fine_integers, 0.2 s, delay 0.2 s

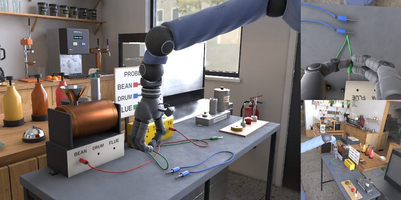R 753 8 67, 3 2 -100, -15 99 1, 3, tips 0 -14 158, 15 11 160, -15 13 160. Base. Camera 87 552 397, 76 -63 -19, -64 -77 1
75305,771,6703,-2307,30988,199,332,0,-1398,15815,1517,1066,16023,-1517,1301,15983,0,0,0

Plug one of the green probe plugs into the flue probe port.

76591,4131,4023,-3891,30807,201,0,0,84,14907,1517,-107,15267,-1517,-95,15265,3,4,1
